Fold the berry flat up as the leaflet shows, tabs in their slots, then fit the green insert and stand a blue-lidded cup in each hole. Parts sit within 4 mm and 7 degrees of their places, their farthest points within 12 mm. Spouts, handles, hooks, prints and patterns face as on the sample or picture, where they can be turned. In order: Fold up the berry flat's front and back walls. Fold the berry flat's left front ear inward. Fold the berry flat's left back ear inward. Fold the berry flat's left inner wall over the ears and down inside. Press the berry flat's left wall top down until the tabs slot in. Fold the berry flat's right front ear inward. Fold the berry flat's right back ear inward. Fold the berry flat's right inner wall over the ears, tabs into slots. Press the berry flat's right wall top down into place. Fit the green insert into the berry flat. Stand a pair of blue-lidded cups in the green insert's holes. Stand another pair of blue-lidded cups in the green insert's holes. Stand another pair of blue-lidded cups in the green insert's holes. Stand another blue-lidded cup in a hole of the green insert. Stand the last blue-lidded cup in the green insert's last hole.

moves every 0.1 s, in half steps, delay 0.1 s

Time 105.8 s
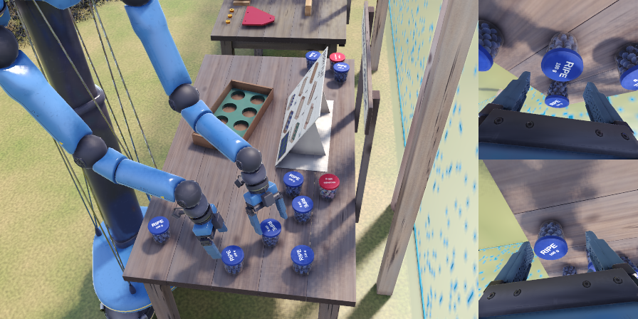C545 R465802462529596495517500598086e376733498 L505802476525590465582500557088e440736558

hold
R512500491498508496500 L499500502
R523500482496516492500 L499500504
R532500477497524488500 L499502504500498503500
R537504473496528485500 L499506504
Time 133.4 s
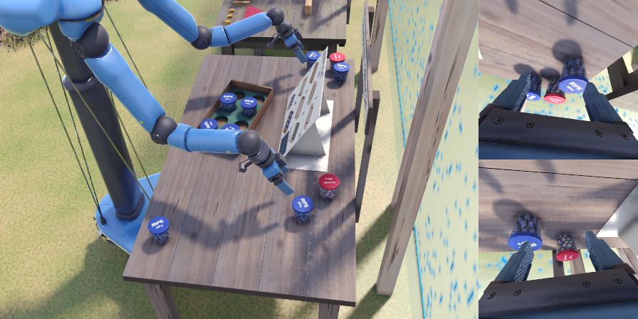C545 R522800516551586505491500600086e421760549 L555800706551586503495500600087e447758689

R545502439500500497500 L557504540
R532508457500500497500 L540508527501496498500
R517506478 L519506514
L505500504
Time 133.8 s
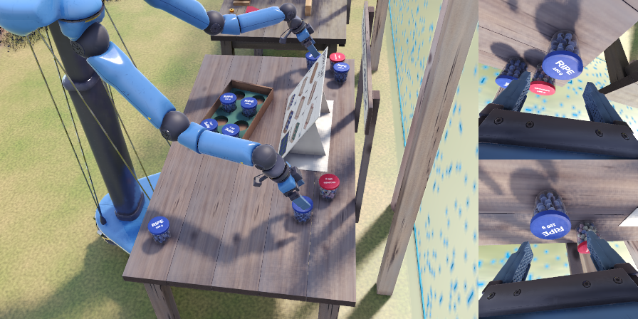C545 R533801502553585505491500600089e432748539 L568801716552585505491500600087e459745694

hold
hold
hold
hold
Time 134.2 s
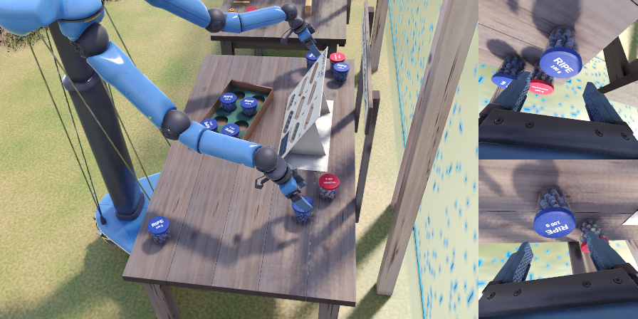C545 R534801502553585505491500600089e433747538 L568801716553585505491499600087e460744694

R500502500
R499502502
hold
hold
hold
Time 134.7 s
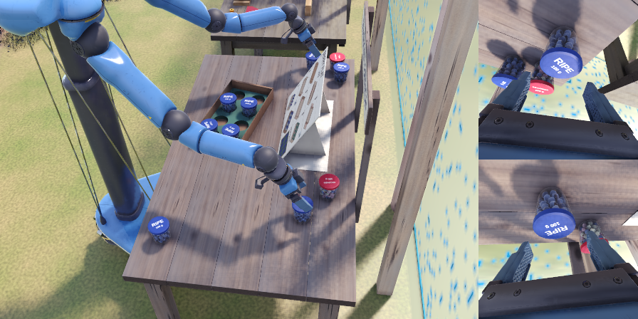C545 R534801502553585505491500600089e433747539 L568801716553585505491499600087e460744694

R498522499 L497522500498500499500
R500544497 L497544500
R501552496500502500500 L498552499
R502544497 L498544499
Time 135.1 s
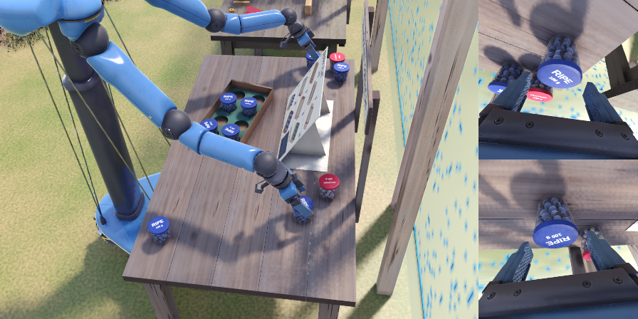C545 R534807501553585505491500600089e433746538 L568808716553585505491500600087e460744695

R500526500 L498526499
R497508500
hold
R498498499500500500472 L497498500500500500474
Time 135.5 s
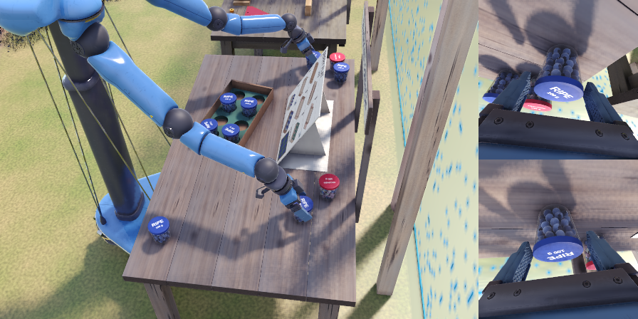C545 R534813501553585504491500600089e435745537 L568812716553585505491500600087e461743695

hold
hold
hold
hold
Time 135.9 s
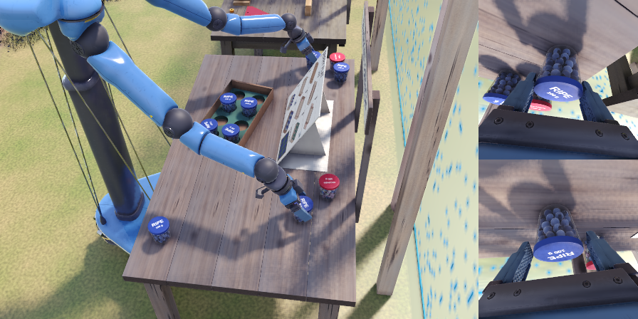C545 R534813501553585504491500600081e435744537 L568812716553585505491500600069e461743695

hold
hold
hold
R500494500 L500494500
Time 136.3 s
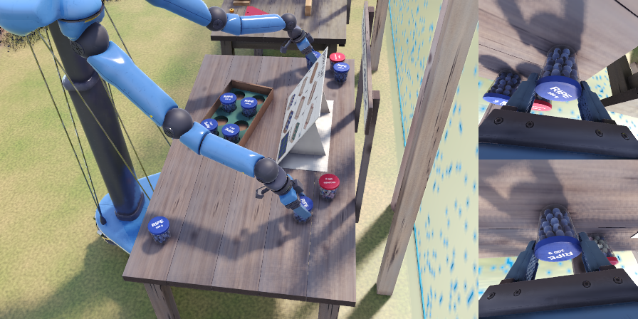C545 R534812501553585504491500600065e435744537 L568812716553585505491500600065e461743695

R502470501 L500472500
R498442506 L498444499
R488426526500496500500 L484424488
R477424551500492500500 L468420476500498500500
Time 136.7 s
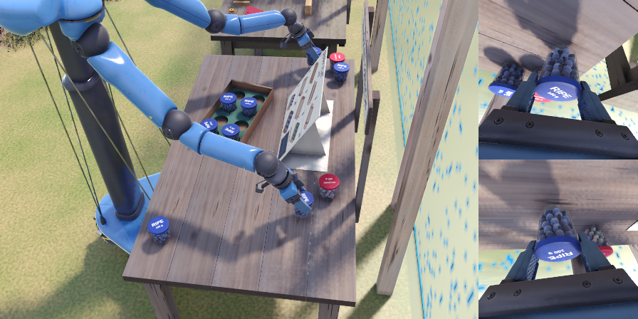C545 R533804502553585504491500600065e433747538 L567804715553585505491500600065e459745694

R468444576500490500500 L456442465500494500500
R463468594500488500500 L448468456500494500500
R461486603500486500500 L444486451500494500500
R461492603503486500500 L443492453498494499500
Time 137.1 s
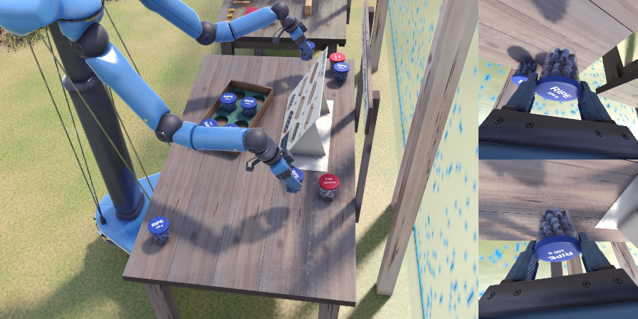C545 R526794520552585508483501599065e425757547 L557793707553585507487500599065e450755689

R459494602503486500500 L441494452499494502500
R458494603500486500500 L440494450499494502500
R458494603500486500500 L441494449500494500500
R458494603502486501500 L443494450500494500500
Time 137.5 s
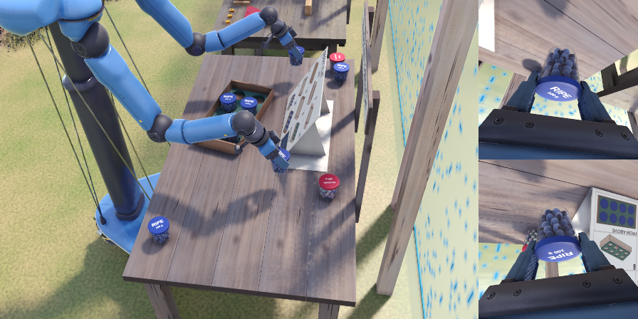C545 R516792542551585513473501596065e415766557 L545792696552585509482501598065e439764683

R458494603502486501500 L443492453500492500500
R459494602500488500500 L443494453500492500500
R459494602500488500500 L441494452500494500500
R459494602500486500500 L441494452500494500500
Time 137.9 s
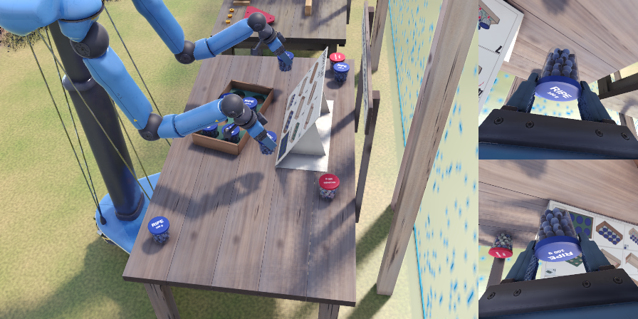C545 R507791564550585518465501594065e406771566 L532791685552585512477500597065e428769678

R459492602502486501500 L443492450500494500500
R459492602503486500500 L443492450499494502500
R459494602501486498500 L441494452499494502500
R459494602500486500500 L443496453500494500500
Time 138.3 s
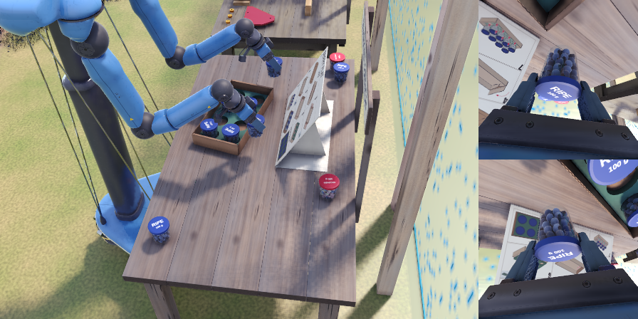C545 R497790587548585523455501589065e398773571 L519789673551585514472501596065e419773675

R459498602502486501500 L443498453500494500500
R459506599502486501500 L443506453500494500500
R461524593500488500500 L446524455500494500500
R466542582500490500500 L454542461
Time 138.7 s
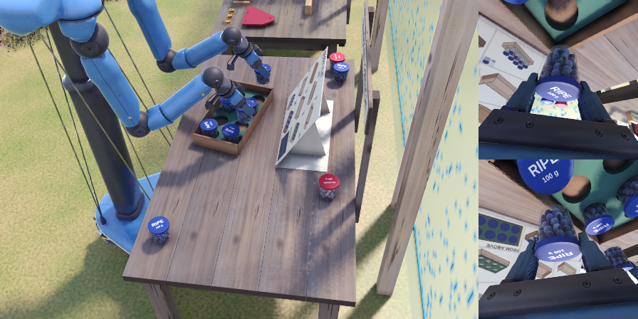C545 R488790609545585528446501584065e392775575 L507790663551584517468500595065e409775673

R479554552 L471554476499498502500
R492554521502496501500 L487554488
R498534506 L496534495
hold
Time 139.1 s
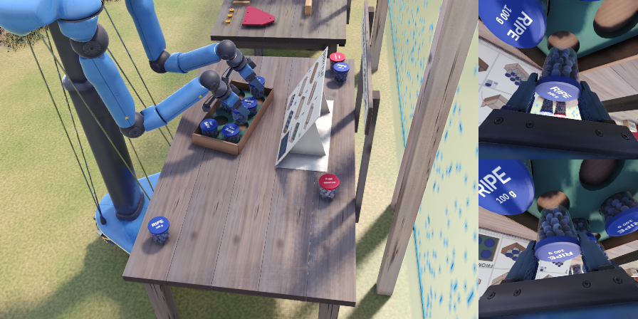C545 R484802619543585530443500582065e387776576 L501801658550585518466501594065e402776674

R498500499
hold
hold
hold
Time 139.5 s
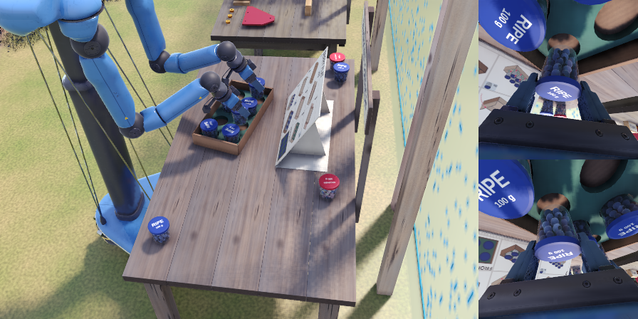C545 R483802619543585530443500582065e386776576 L502801658550585517466501594065e401776675

hold
R500498497
hold
hold
hold
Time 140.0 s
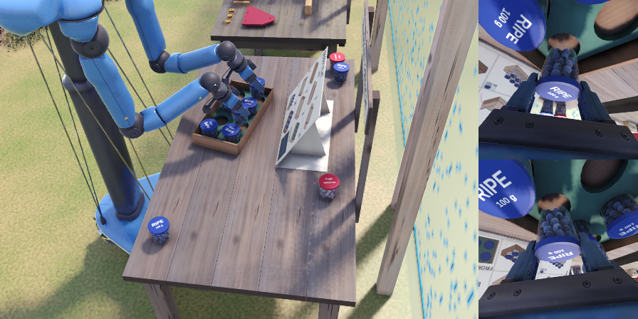C545 R484802618543585530443500582065e386776576 L502801658550585517466501594065e401776675

R496518499 L500522500
R492540497 L500542500
R494546495 L499546502
R497538498501500498512 L500538500501500498512
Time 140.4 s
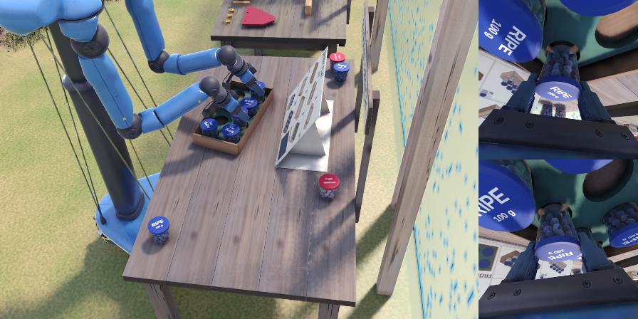C545 R483808618543585530443500582065e384776575 L502808658550585517466501594065e400776675

R498522499 L500522500
hold
hold
hold
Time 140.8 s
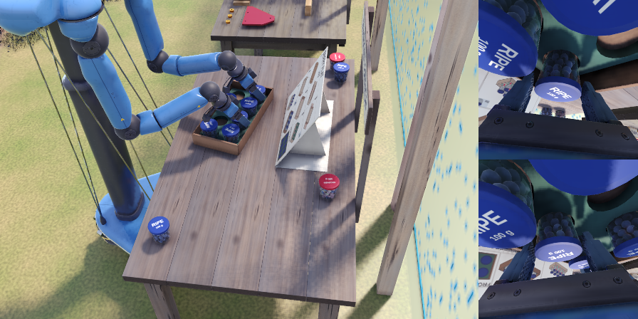C545 R482812618543585531443500582077e382776574 L502812658550585518466500594077e399776676

hold
R500494500 L500494500
R500470500 L499470502
R499446492 L504446505
R495448456499502502500 L517450525500506500500
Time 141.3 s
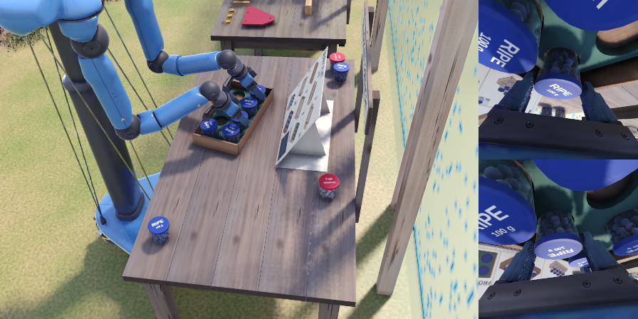C545 R482809617543585531443500582077e383776574 L502809658550585518466500594077e399776675

R492466417498502503503 L533464547500512500503
R489484397 L541482555500516500500
R491496391499502502500 L543494559500516500500
R491502391498504503500 L543498559500516500500
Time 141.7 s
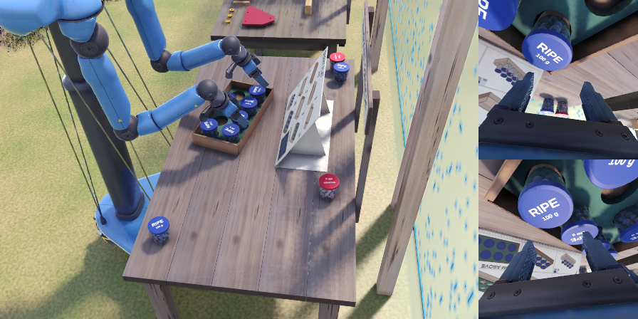C545 R481801602543585530443500582077e381776573 L508801667551585514474500597077e403776675

R489502390 L543500559500518500500
R489500390499502502500 L542500561501516498500
R489500390498502503500 L542500561501516498500
R491502388496502502500 L543498559500516500500
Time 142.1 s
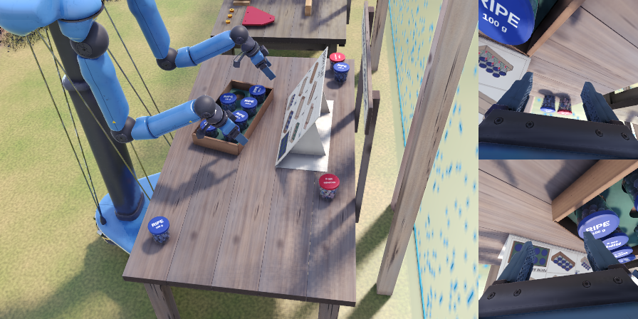C545 R480801578542586528445500583080e380776571 L517801680553585507486500599080e410775678

R491502388496504502503 L542500561500516500503
R491502391498504503500 L542500561500516500500
R492502390498502503504 L542498561501516498504
R491500388498502503500 L540498560501516498500
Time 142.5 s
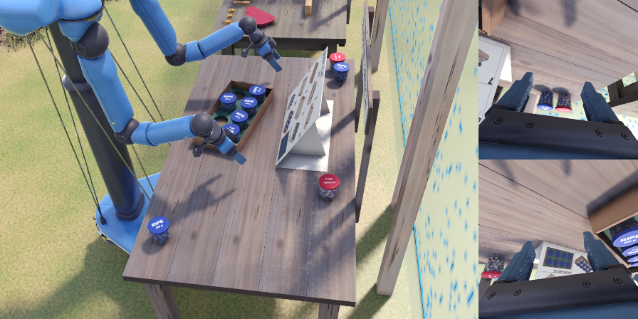C545 R478801553541587526446500584080e384776568 L526801694553585500499501600080e419772682

R489500390498504503500 L540500560502516501500
R489500390 L543498559502516501500
R491502388498502503500 L543498559500516500500
R489502390498504503500 L540500560500516500500
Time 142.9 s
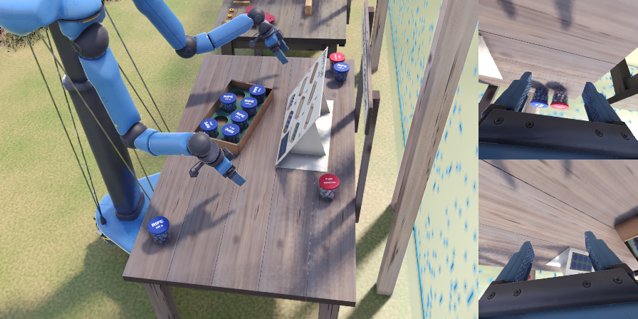C545 R476801528540588525448500585084e392774559 L535801708553585493512500599084e430768689

R489500390496504502503 L540500560501516498503
R489498390 L540498560501518498500
R491498391498502503504 L539498561500516500504
R492500397498504503500 L539498559500514500500
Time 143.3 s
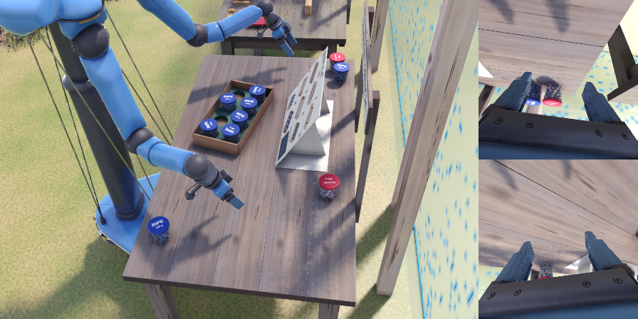C545 R475801504539589523449500586084e398770547 L544801721552585486526500597084e441760698

R490500406 L536498552500514500500
R492500420499502502500 L529498544500512500500
R495500436498502503500 L523498537501510498500
R496498465 L513500520
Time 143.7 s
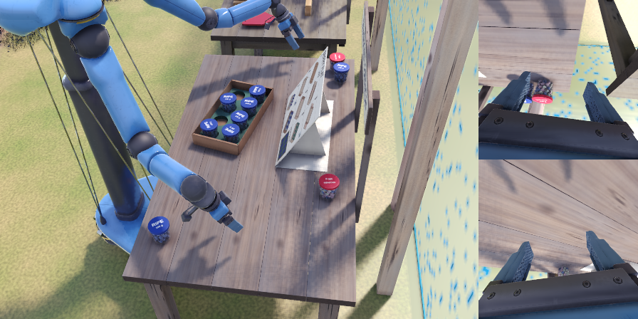C545 R473802483538590522450500587088e404763533 L552801733550585481536500593088e452748708

R497498490
hold
R499500502
hold
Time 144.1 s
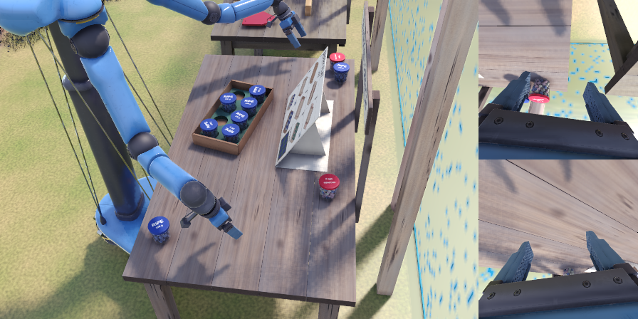C545 R473801478537591521451500587088e405761530 L554801736550584480538500592088e454744710

hold
B500501499
B500503497
B500505494
B500507490
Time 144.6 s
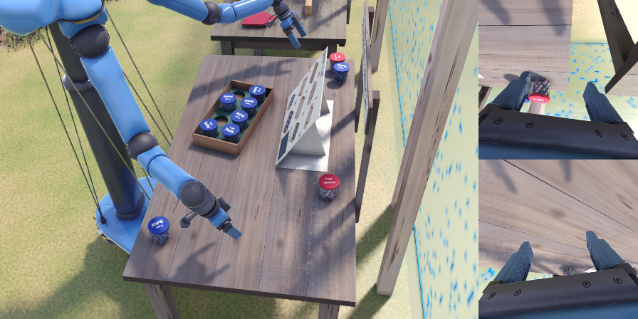C545 R472802478537591520451500587088e404761531 L554801735550584480538499592088e454744711

L499500502 B499508488
B499509487
B500509488
B500508489
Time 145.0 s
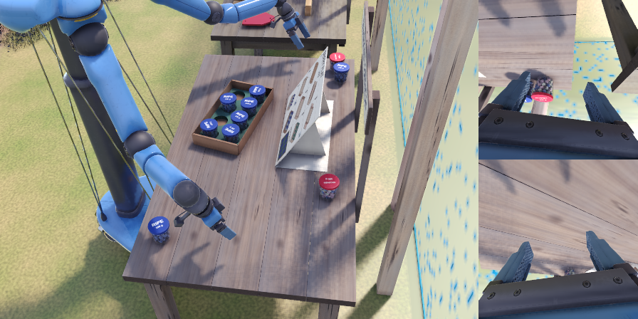C545 R468801478538591519454500589088e401761533 L558801732549584478541500591088e457744711

B500506490
B500504493
B500502497
hold
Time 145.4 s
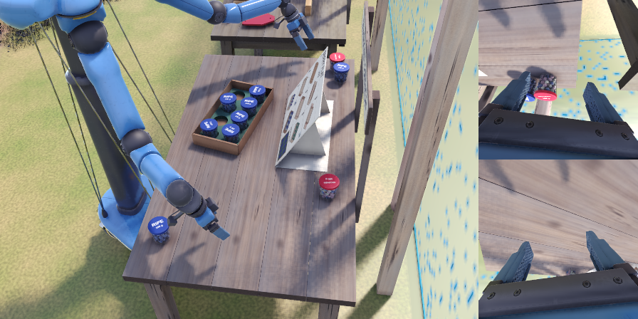C545 R464801478538591518457500590088e399761535 L562801729548584477544500590088e460744711

hold
hold
hold
hold
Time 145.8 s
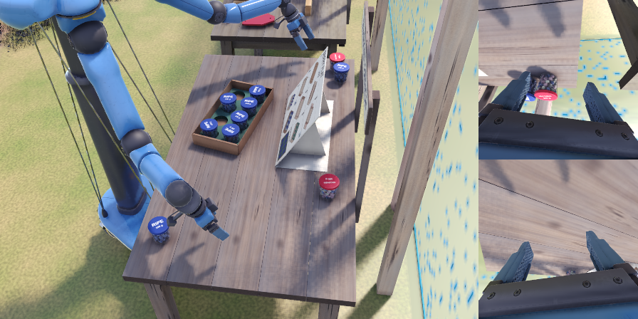C545 R463801478538591518457500590088e399761535 L562801729548584477544500590088e460744711

hold
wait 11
R479498505501508498500
R456498509500516497500
R435498514501524496500
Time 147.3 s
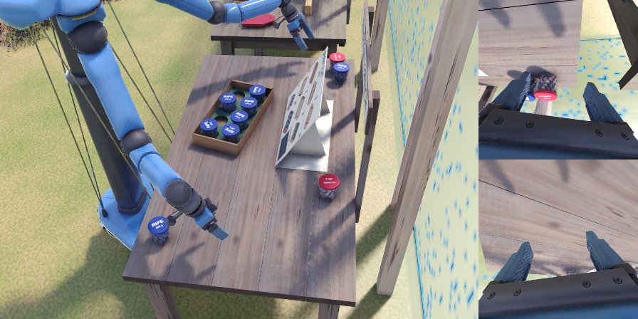C545 R462801478539590517459500591088e398762536 L562801729548584477544500590088e460744711

R421498516502530494500
R417498518500530493500
R417496518500530493500
R416498515502532494500
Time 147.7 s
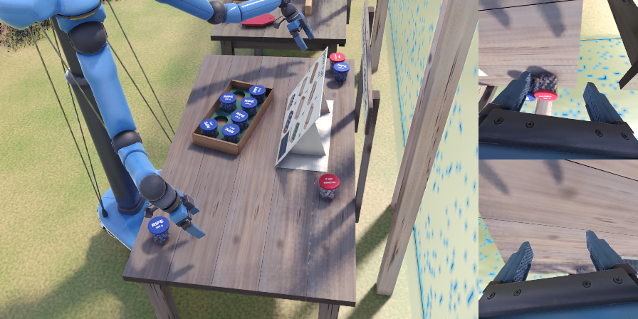C545 R445801481546588509479501598088e386770547 L562801729548584477544500590088e460744711

R416498515502532494500
R416498515501530496500
R419500515501530496500
R435504514501524496500
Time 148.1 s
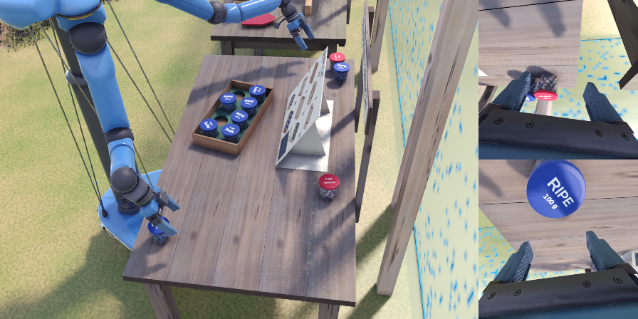C545 R426800484551586497504501600088e377774560 L562801729548584477544500590088e460744711

R456508509500516497500
R479508505501508498500
R494504501
hold
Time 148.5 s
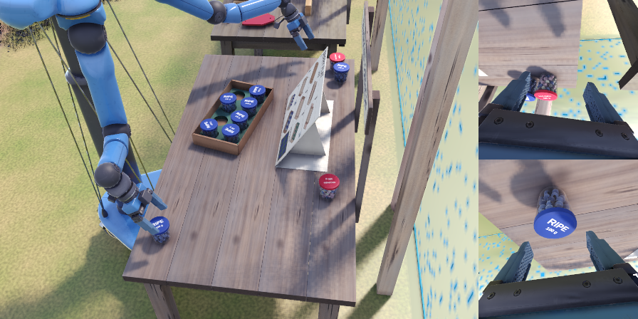C545 R416801487552585491517500599088e373776567 L562801729548584477544500590088e460744711

hold
hold
hold
R500522500
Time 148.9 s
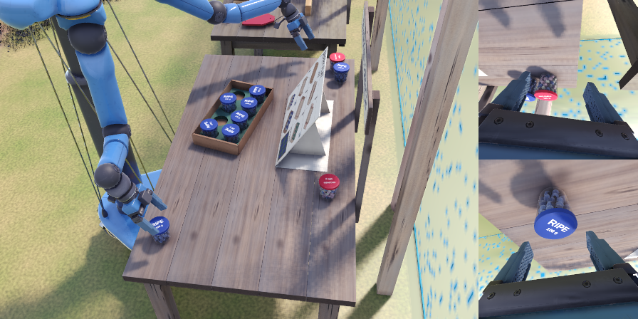C545 R416802486552585491517500599088e373776567 L562801729548584477544500590088e460744711

R498544499
R497550500
R499544502499500502500
R499526502
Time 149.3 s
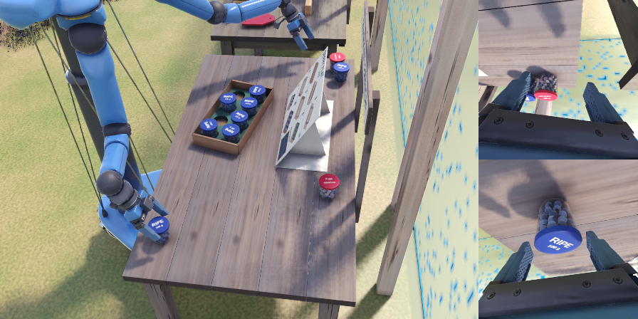C545 R416810486552585491517500599088e373776569 L562801729548584477544500590088e460744711

R500508500
hold
R500498500500500500473
hold
hold
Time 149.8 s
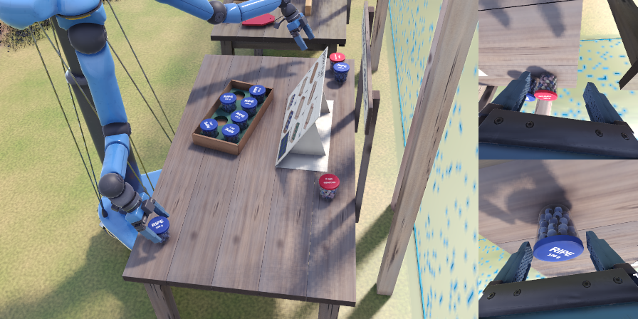C545 R416812486552585491517500599088e373776570 L562801729548584477544500590088e460744711

hold
hold
hold
R500496500
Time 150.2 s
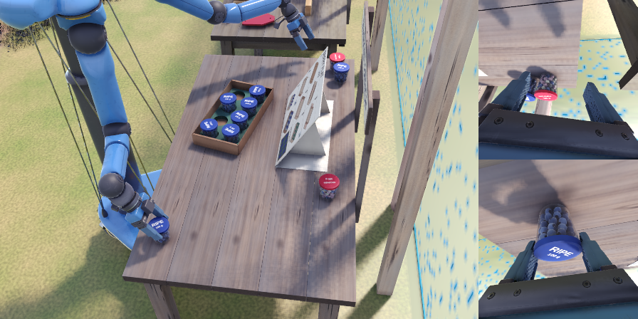C545 R416812486552585491517500599067e373776570 L562801729548584477544500590088e460744711

R500470500
R503440500
R514416495500498500500
R529406491500494500500
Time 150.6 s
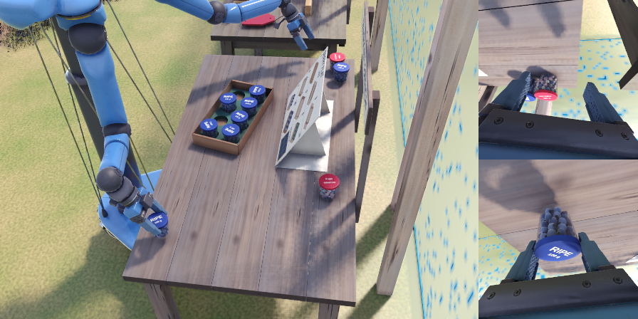C545 R416804486552585491517500599065e373776568 L562801729548584477544500590088e460744711

R556420489502488501500
R576444494502484501500
R575466533502482501500
R560484577500484500500
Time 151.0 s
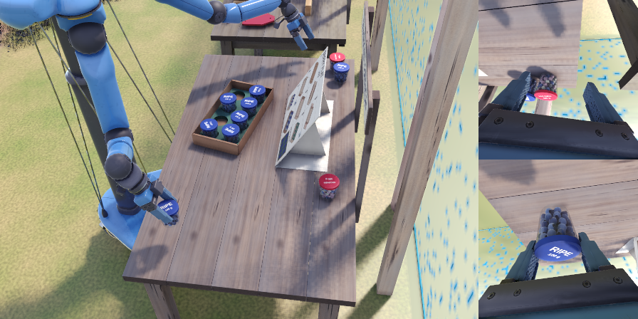C545 R430788486551586496507500600065e378774557 L562801729548584477544499590088e460744711

R547492602498486499500
R537494607500488500500
R532496608501490498500
R532498608501490498500
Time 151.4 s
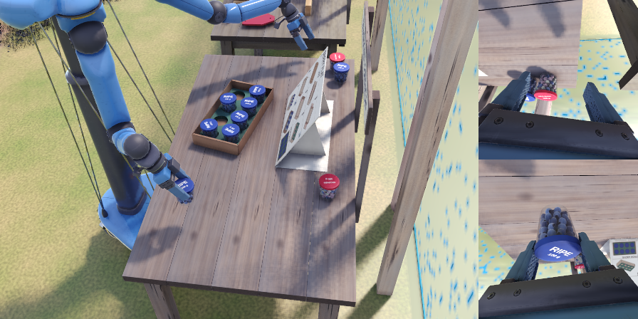C545 R439786508551586501498501600065e377776567 L562801730548584477544500590088e460744711

R530498607501490498500
R527498607501490498500
R526498609501490498500
R523498609500490500500
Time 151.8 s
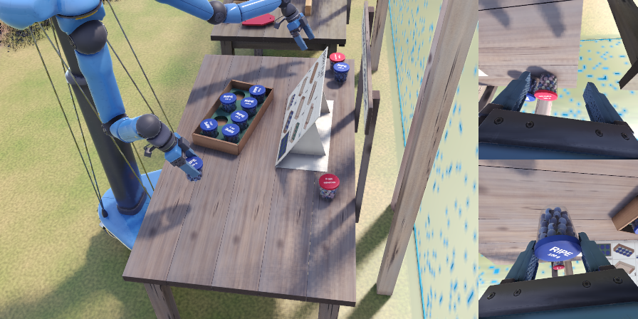C545 R445786532551586505490500600065e370776580 L562801729548584477544499590088e460744711

R523500609501490498500
R523500609501490498500
R523500609501492498500
R523500609501492498500
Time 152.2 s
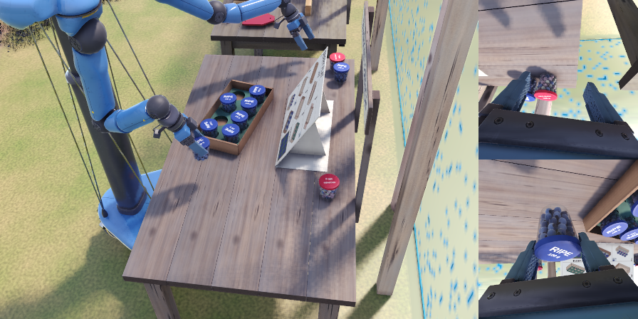C545 R450786557551586508483501599065e360775585 L562801729548584477544500590088e460744711

R523500609501490498500
R522500608501490498500
R521498610501492498500
R522498611501492498500
